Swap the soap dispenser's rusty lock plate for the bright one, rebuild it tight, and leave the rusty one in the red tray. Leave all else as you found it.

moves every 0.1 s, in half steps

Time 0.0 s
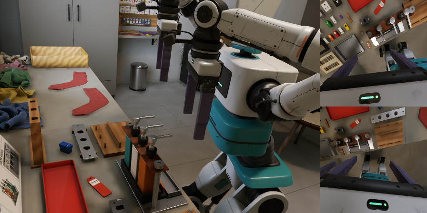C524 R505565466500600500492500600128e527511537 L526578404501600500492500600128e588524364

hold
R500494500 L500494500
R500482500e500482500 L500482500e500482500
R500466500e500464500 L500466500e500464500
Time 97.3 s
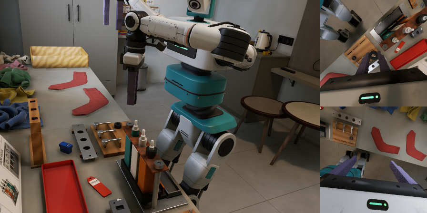C524 R448546567500600500446500584128e457511634 L482594467501600500479500402030e545530426

L483552548500606500500e462530511
L484558546500606502500e462536513
L486562547500608502500e464534515
L486562545500608500500
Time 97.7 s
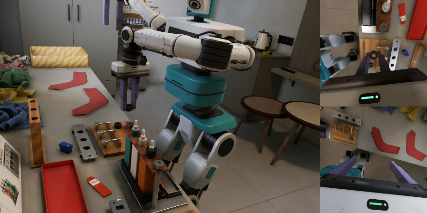C524 R448546567500600500446500584128e457511634 L479606478500600500414500449030e536537430

L484560544500606500500
L484562546500606500500
L486562547500606500500
L486562545502606500500
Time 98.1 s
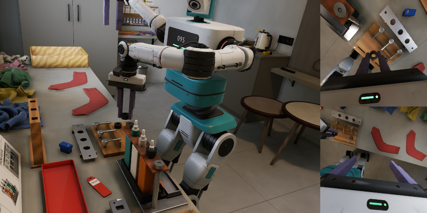C524 R448546567500600500446500584128e457511634 L476620488501600500404501529030e528545435

L486566543502602502500
L490574533500580502500
L493578521500552500500e481532520
L496562512500524500500
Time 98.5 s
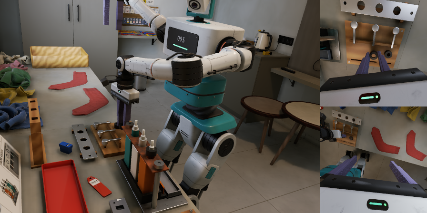C524 R448546567500600500446500584128e457511634 L473637495501600500438500578030e522554440

L498540502500506502500
L500520500
hold
L500500500500500500500
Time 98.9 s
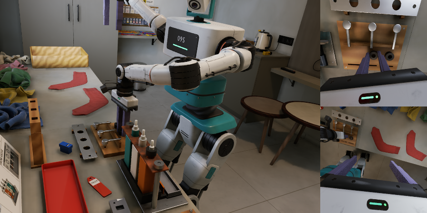C524 R448546567500600500446500584128e457511634 L473642496500600500440500580030e521556441

hold
L500500500500500500514
hold
hold
hold
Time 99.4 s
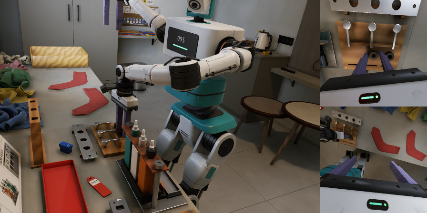C524 R448546567500600500446500584128e457511634 L473642496500600500440500580044e521556441

L500496500
L500476500
L503448494
L509422477500502500500
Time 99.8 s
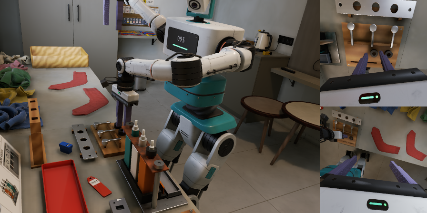C524 R448546567500600500446500584128e457511634 L474634495500600500441500580044e522553440

L516404456500506500500
L522394438500508498500
L526392427500510498500
L527394423498510498500
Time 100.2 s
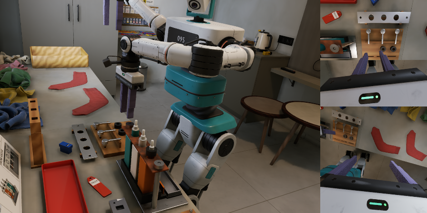C524 R448546567500600500446500584128e457511634 L478610480500600500446499584044e533542431

L529396423498510498500
L530404415500510500500
L533418406500510500500
L539446390498510498500e574484474
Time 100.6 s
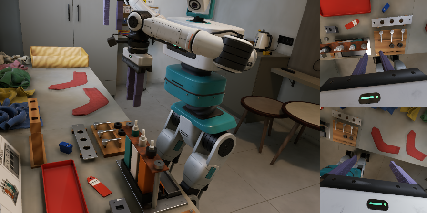C524 R448546567500600500446500584128e457511634 L485591461499600501453499588044e548534424

L542474381498510498500e578498474
L545492375498510498500e576510478
L545500373498510500500e571514483
L543502373498510500500e562514488
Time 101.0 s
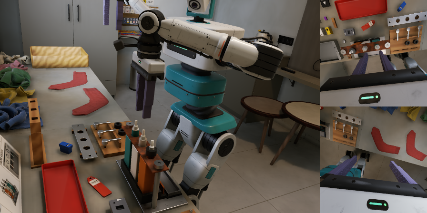C524 R448546567500600500446500584128e457511634 L494589436500600501459499591044e566535419

L543504377498510500500e551512493
L538522396498510498500
L529544419498510500500
L514564455498510500500
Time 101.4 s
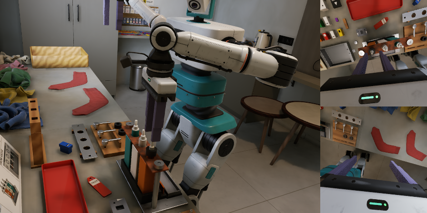C524 R448546567500600500446500584128e457511634 L502595412500600501467499594044e576539417

L504570486498510500500
L498558500
L498540500
L500520500500502500500
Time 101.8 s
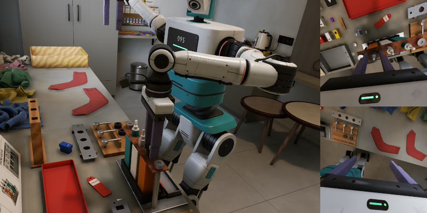C524 R448546567500600500446500584128e457511634 L502606411500600500470500595044e577544417

hold
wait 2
L500500500500500500460
L500500500500500500460
L500500500500500500460
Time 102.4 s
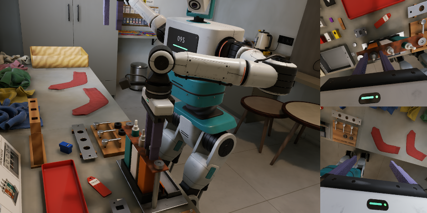C524 R448546567500600500446500584128e457511634 L502607411500600500471500596040e577544417

hold
L500500500500500500469
hold
L500500500500472500500
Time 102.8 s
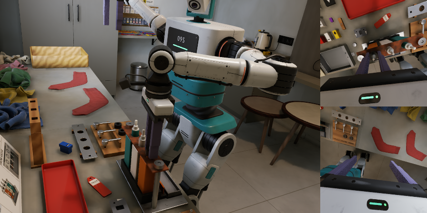C524 R448546567500600500446500584128e457511634 L502607411500600500468500595031e577544417

L500500502500426500500
L500500502500394500500e502496500
L500500500500386500500
L500500500502384502500
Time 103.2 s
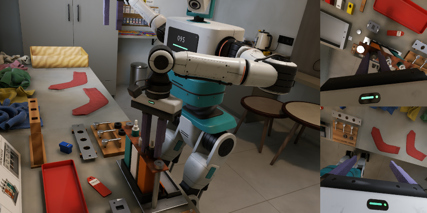C524 R448546567500600500446500584128e457511634 L502607411501600500410501545031e577544417

L500500500500384502500
L498500502500384500500e502496500
L498500502502384502500
L498500500502384502500
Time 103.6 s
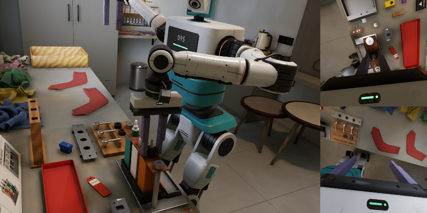C524 R448546567500600500446500584128e457510634 L502607411501600500409501458031e577543417

L498500500500384502500e504498501
L498500500500384502500
L498500500500384502500
L498500500500384502500e504496501
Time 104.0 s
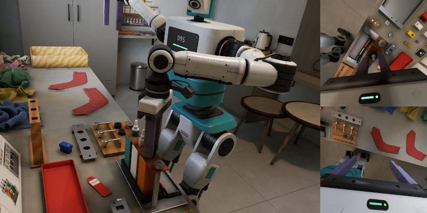C524 R448546567500600500446500584128e457511634 L502607411501600500465500407031e577543417

L498500500500384502500
L498500500500384502500
L498500500500386502500
L498500500500386502500e502496500
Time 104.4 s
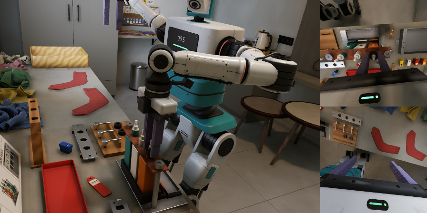C524 R448546567500600500446500584128e457511634 L502607412501600500550500413031e577543417

L498500498500384502500
L498500498500384502500
L498500498500384500500
L498500500500384502500e502494500
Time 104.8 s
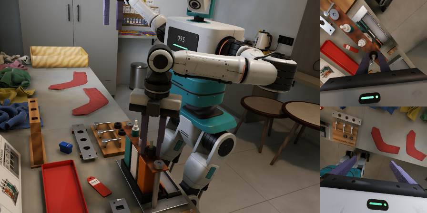C524 R448546567500600500446500584128e457511634 L502606411501600500600499495031e576542417

L498500500500384502500
L500500498500384502500
L500500498500384502500
L500500500500384502500e506496501
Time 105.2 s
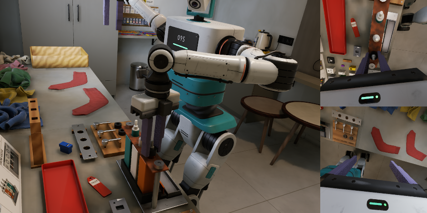C524 R448546567500600500446500584128e457510634 L502606411501600500567500574031e577542417

L500500500500384502500
L498500500500410502500
L498500498500458500500
L500500498500490500500
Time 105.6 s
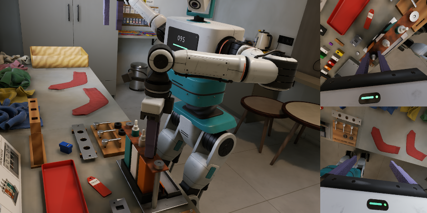C524 R448546567500600500446500584128e457511634 L502606411501600500521500598031e577541417

L500500500
hold
L500500500500500500510
hold
hold
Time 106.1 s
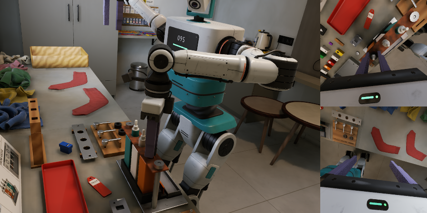C524 R448546567500600500446500584128e457511634 L502606411501600500521500598031e577541417

hold
hold
hold
L500500500500508500500
L500500500500548500500
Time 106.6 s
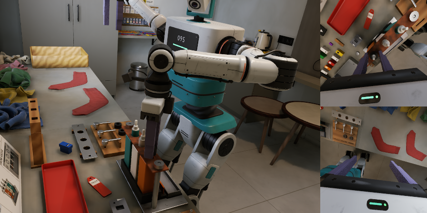C524 R448546567500600500446500584128e457511634 L502606411500600500523500597041e577541417

L500500500500590500500
L500500500500608500500e504498501
L500500500500610500500
L500500500500612500500
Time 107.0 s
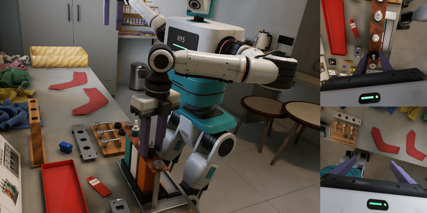C524 R448546567500600500446500584128e457511634 L502606411500600500584499555041e577541417

L500500500500612500500
L500500500498612500500
L500500500498612500500e502498500
L500500500500612500500
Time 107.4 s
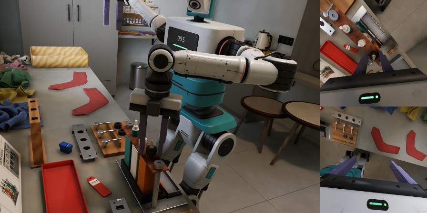C524 R448546567500600500446500584128e457511634 L502606411501600500596499472041e577542417

L500500500500610500500
L500500498500610500500
L500500500500612500500e502498500
L500500500500612500500
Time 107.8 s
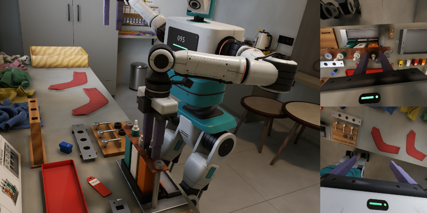C524 R448546567500600500446500584128e457511634 L502606411500600500542500409041e577542417

L500498500500612500500
L500500500500612500500
L500500500500610500500
L500500500500610500500e502498500
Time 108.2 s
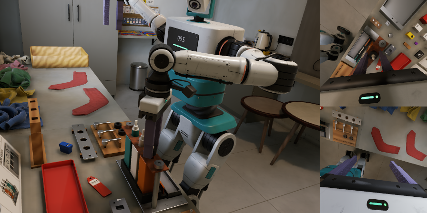C524 R448546567500600500446500584128e457511634 L502606411500600500459500409041e577543417

L500500500500612500500
L500500500498612500500
L500500500498612500500
L500500500500612498500
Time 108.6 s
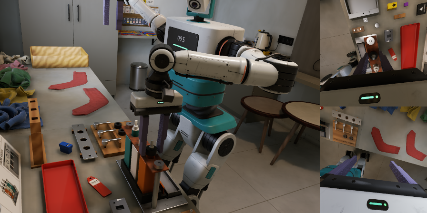C524 R448546567500600500446500584128e457511634 L502606411500600500408500462041e577543417

L500500500500604498500e500498500
L500500500500564500500
hold
L500500500500502500500
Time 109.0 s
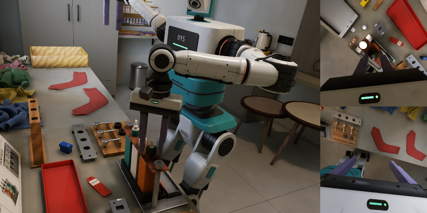C524 R448546567500600500446500584128e457510634 L502606411500600500402500521041e577543417

hold
L500500500500500500460
hold
hold
hold
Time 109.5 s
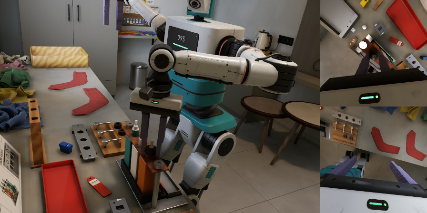C524 R448546567500600500446500584128e457510634 L502606411500600500402500521031e577543417

hold
hold
L500500500500492500500
L500500500500452500500
L500498500500410500500
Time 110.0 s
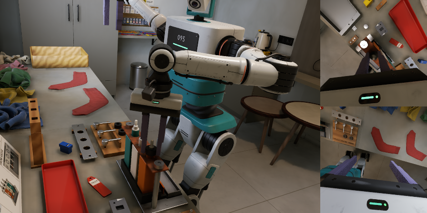C524 R448546567500600500446500584128e457510634 L502606411500600500400500505031e577543417

L500498500500392500500
L500500500500390500500e500490502
L500500500500388500500
L498498500500388500500
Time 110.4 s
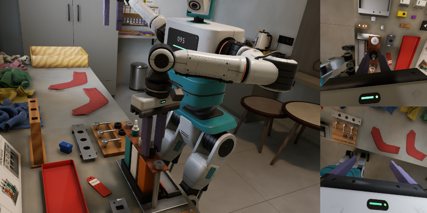C524 R448546567500600500446500584128e457511634 L502606411500600500429500429031e577542417

L498498500502388502500
L500500500500388502500
L500500500500390502500
L498500500500390502500
